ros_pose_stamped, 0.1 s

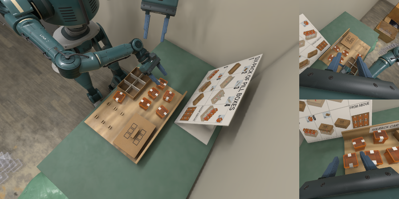R 568 123 85, 78 18 -60, 23 -97 1, 65. L 539 54 375, 37 -52 -77, -81 -58 0, 48. Camera 807 -271 739, -26 35 -90, 70 71 8
right_pose: {position: {x: 0.5681, y: 0.1228, z: 0.0855}, orientation: {x: -0.887, y: -0.105, z: -0.447, w: 0.048}}
right_gripper: {position: 0.0647}
left_pose: {position: {x: 0.5393, y: 0.0542, z: 0.3753}, orientation: {x: 0.836, y: -0.430, z: 0.303, w: 0.157}}
left_gripper: {position: 0.0479}

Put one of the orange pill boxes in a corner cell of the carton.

right_pose: {position: {x: 0.5686, y: 0.1231, z: 0.0818}, orientation: {x: -0.887, y: -0.105, z: -0.447, w: 0.048}}
left_pose: {position: {x: 0.5393, y: 0.0542, z: 0.3754}, orientation: {x: 0.836, y: -0.430, z: 0.303, w: 0.157}}
